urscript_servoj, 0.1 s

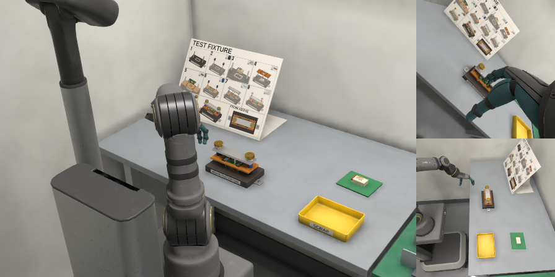R joints -36 -4 13 122 -40 43 74, 366 247 162, 0 0 -100, 100 0 0, 77, tips 13 -7 104, 20 81 106, 5 85 105. Torso joints 462. Base. Camera -611 -636 952, 66 56 -50, 62 -78 -5
servoj([-0.6343, -0.0636, 0.2205, 2.1230, -0.7009, 0.7566, 1.2980])
rq_move(10)
set_thumb([0.013, -0.007, 0.104])
set_index([0.020, 0.081, 0.106])
set_middle([0.005, 0.085, 0.105])
set_torso([0.462])
set_base([0.000, 0.000, 0.0000])

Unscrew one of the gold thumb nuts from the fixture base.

servoj([-0.5885, 0.0341, 0.1746, 2.0008, -0.6763, 0.7181, 1.1687])
rq_move(74)
set_thumb([0.013, 0.003, 0.105])
set_index([0.020, 0.070, 0.105])
set_middle([0.005, 0.073, 0.105])
